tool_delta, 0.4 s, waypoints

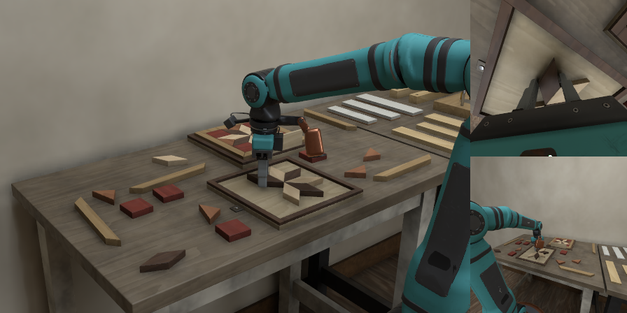R 69 587 1288, 0 100 0, 12 0 99, 43. Base. Camera 615, 0 38 92, 100 0 0

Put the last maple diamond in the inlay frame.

R509505467500500499510 B500500500
